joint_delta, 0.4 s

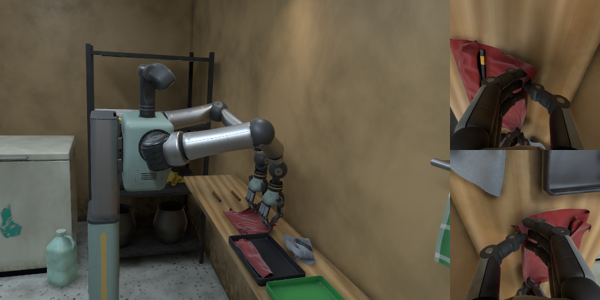R joints 110 26 -124 94 -64 19 -24, 548 -168 41, -5 0 -100, -100 -1 5, 0, tips 0 -7 143, 23 6 145, 0 10 147, -23 5 145. L joints 107 3 -120 80 -64 24 -12, 552 1 40, -5 0 -100, 100 0 -5, 0, tips 0 7 143, 23 -4 145, 0 -10 146, -23 -5 145. Torso joints 710. Base. Camera -113 -1521 691, 30 93 -23, 95 -30 6

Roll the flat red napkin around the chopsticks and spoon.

R519523513553492485527500t500503499i500500500m500494498r500500500 L518524520560493476532500t500495498i500500500m500506498r500500500 B500500500
